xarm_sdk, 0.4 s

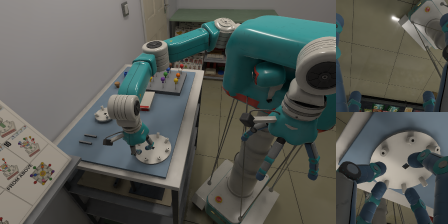R 554 -231 959, -18 -9 -98, -87 -46 20, 38, tips 0 -19 123, 33 0 123, 0 33 123, -19 0 123. L 429 129 1125, 0 0 -100, 0 -100 0, 126, tips 0 73 123, 73 0 123, 0 -73 123, -73 0 123. Base. Camera 771 155 1473, -52 -57 -64, -72 70 -4
right.set_servo_cartesian([554.2, -231.0, 959.3, 168.4, 0.2, -62.1])
right.set_gripper_position(257)
right.move_thumb(0.0, -18.5, 122.9)
right.move_index(33.0, 0.0, 122.9)
right.move_middle(0.0, 33.0, 123.2)
right.move_ring(-18.9, 0.0, 123.4)
left.set_servo_cartesian([429.5, 128.7, 1125.3, 180.0, 0.0, 0.0])
left.set_gripper_position(850)
left.move_thumb(0.0, 72.7, 123.1)
left.move_index(72.8, 0.0, 123.1)
left.move_middle(0.0, -72.8, 123.1)
left.move_ring(-72.8, 0.0, 123.1)
base.move(0.0, 0.0, 0.0)

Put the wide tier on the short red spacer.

right.set_servo_cartesian([554.1, -231.3, 959.1, 168.4, 0.2, -62.1])
right.set_gripper_position(352)
right.move_thumb(0.0, -42.6, 123.5)
right.move_index(55.2, 0.0, 123.4)
right.move_middle(0.0, 24.0, 125.7)
right.move_ring(-39.4, 0.0, 127.4)
left.set_servo_cartesian([429.5, 128.7, 1125.2, 180.0, 0.1, 0.0])
